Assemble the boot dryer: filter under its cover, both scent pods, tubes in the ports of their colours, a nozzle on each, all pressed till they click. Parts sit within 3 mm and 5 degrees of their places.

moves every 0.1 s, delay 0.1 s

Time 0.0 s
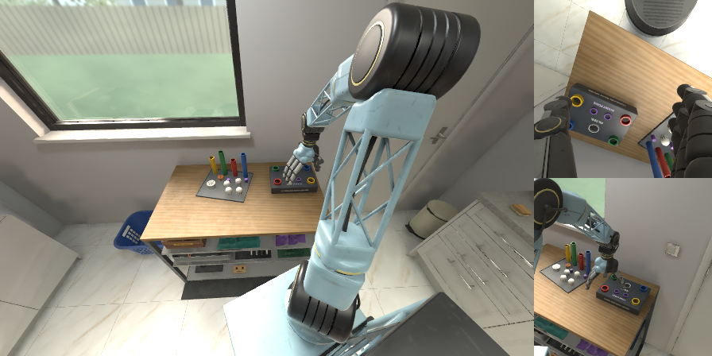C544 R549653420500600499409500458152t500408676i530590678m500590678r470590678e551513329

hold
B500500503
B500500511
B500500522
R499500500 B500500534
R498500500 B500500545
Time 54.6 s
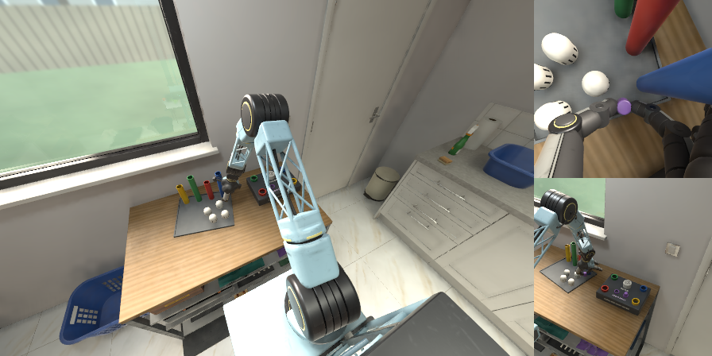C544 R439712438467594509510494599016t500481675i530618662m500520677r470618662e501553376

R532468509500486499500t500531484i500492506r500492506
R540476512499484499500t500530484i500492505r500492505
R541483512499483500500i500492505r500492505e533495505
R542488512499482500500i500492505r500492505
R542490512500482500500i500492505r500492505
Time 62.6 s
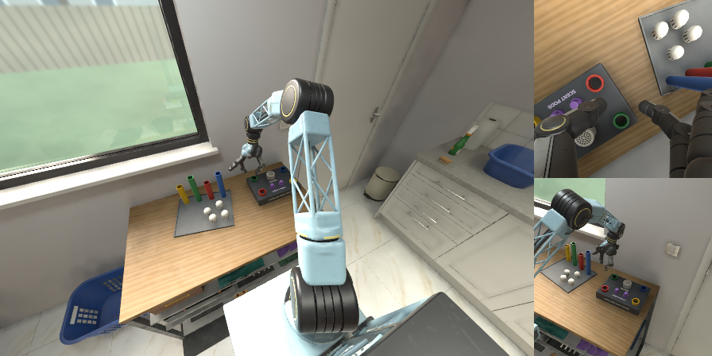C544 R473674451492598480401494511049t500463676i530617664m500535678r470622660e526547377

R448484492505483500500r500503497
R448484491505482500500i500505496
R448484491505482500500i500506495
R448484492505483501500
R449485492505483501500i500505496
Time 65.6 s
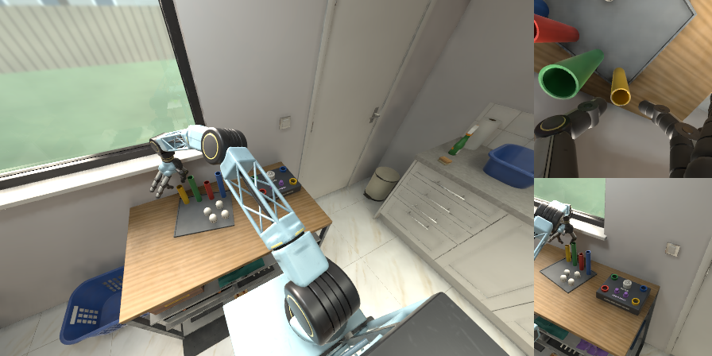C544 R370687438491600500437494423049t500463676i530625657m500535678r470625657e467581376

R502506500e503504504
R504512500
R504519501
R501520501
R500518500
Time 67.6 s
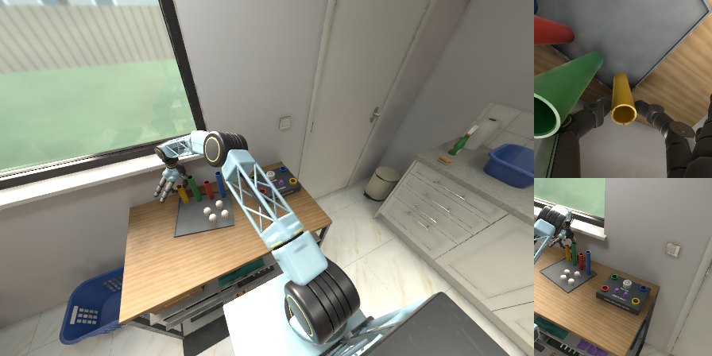C544 R371697438491600500437494423031t500471676i530624657m500526678r470624657e467586378

R500480500t500534484i500493506m500451472r500493506
R500469499i500492506m500453473r500492506
R501462497t500534484i500492506m500452473r500492506
R501455490t500533485i500492506r500492506
R502454481i500492505r500492505
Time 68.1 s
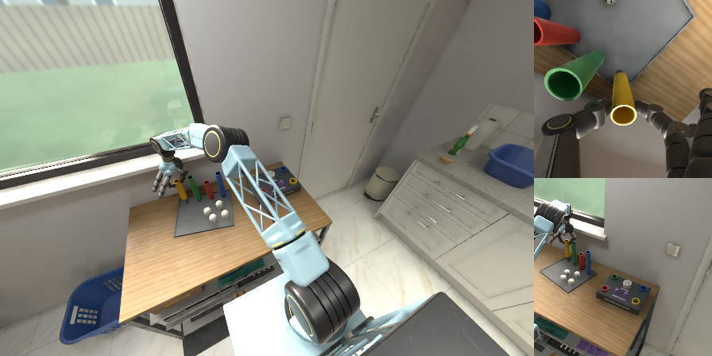C544 R371681436491600500437494423028t500473675i530612667m500525677r470612667e469576375

R507463468i500492505r500492505
R516478461i500492505r500492505
R533488472i500492505r500492505
R547493489
R555496504
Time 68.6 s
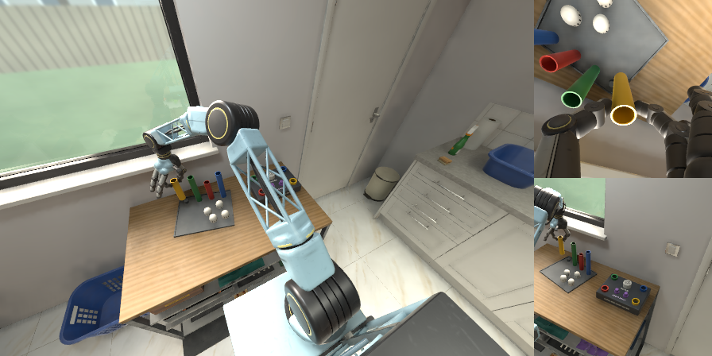C544 R383669423490600501437495423028t500473675i530601674m500525677r470601674e482555369

R555496510
R554496513
R554497515
R554497516
R553497516
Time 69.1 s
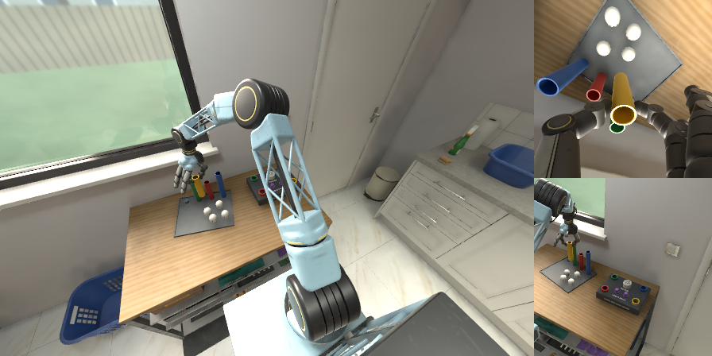C544 R412668429490600501437494423028t500473675i530600675m500525677r470600675e501544368

R553497515
R553497515
R553497515e534492501
R553497515
R554496516
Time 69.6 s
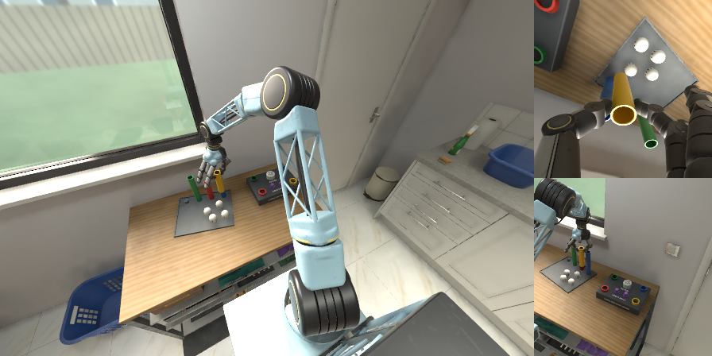C544 R440666437490600500437494423028t500473675i530600675m500525677r470600675e520539368

R553496515
R553497515
R553497515499501499500
R554497515
R553497515
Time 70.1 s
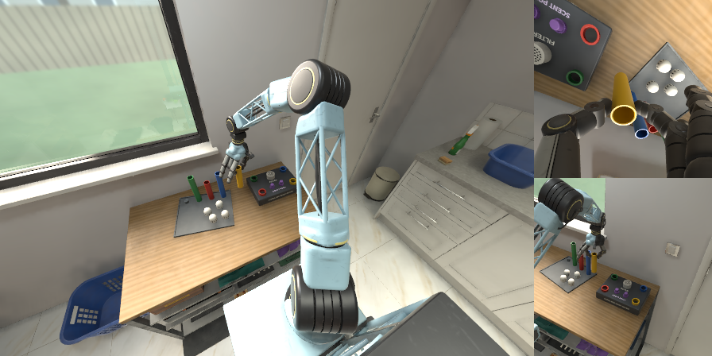C544 R468664444491600500436494423028t500473675i530600675m500525677r470600675e535536366

R553497515
R553497515
R553497515
R553497515
R553497515
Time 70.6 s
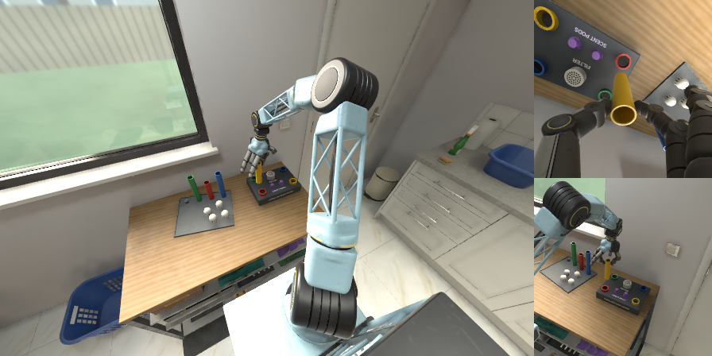C544 R496663452490600499436493423028t500473675i530600675m500525677r470600675e549535364

R553497515
R553497515
R553497515
R553498515
R553499515
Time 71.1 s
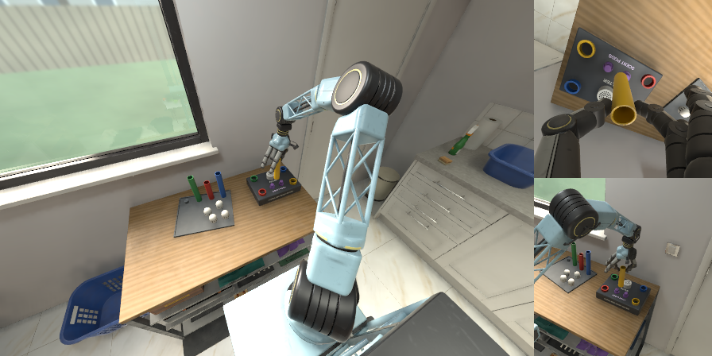C544 R524661460490600499437493423028t500473675i530600675m500525677r470600675e562538363

R553504515
R550509514
R539516511
R526521507
R513521504
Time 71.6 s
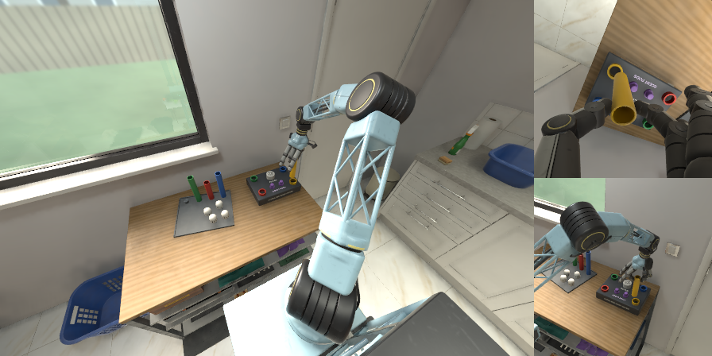C544 R546668466490600499436493423028t500473675i530600675m500525677r470600675e572545366

R505518501
R500510500
hold
hold
hold
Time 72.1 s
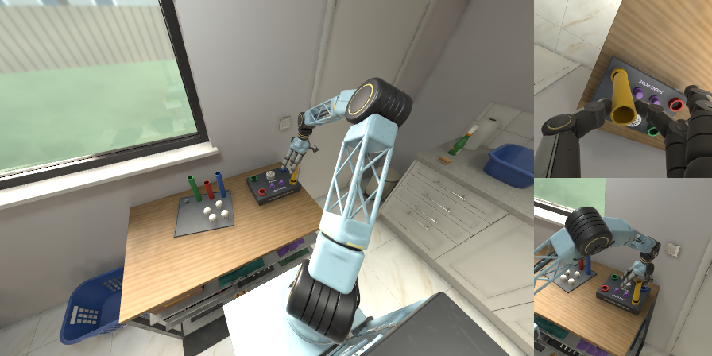C544 R548673466491600499436493423028t500473675i530599675m500525677r470600675e573547368

R500501500
R500503501
R500505502
R500505502
R499505501
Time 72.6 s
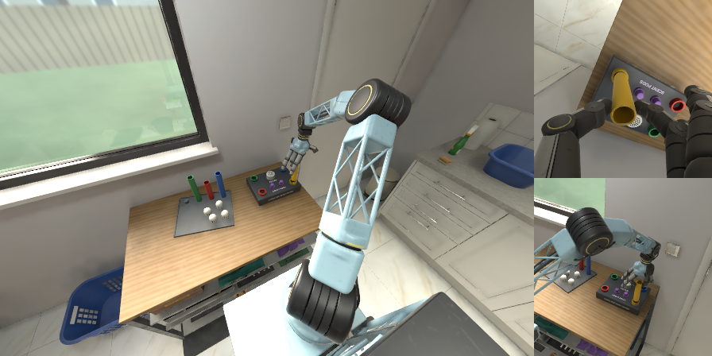C544 R548674467491600499436493423028t500473675i530599675m500525677r470600675e573548369

R499505501
R499505501
R500505501
R500504501
R500504500
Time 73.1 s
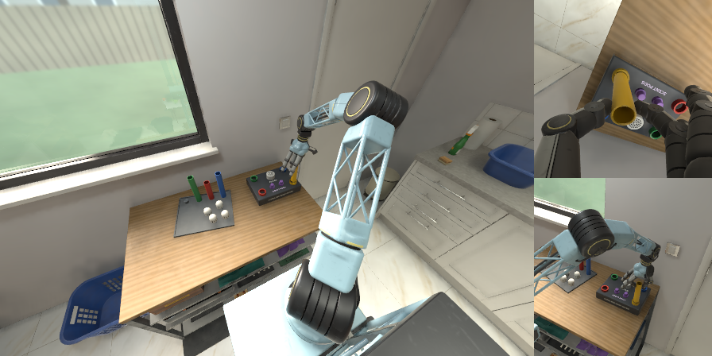C544 R548677468491600499436493423028t500473675i530599675m500525677r470600675e573549370

R499505500
R499505499
R500505500
R500505500
R500505500
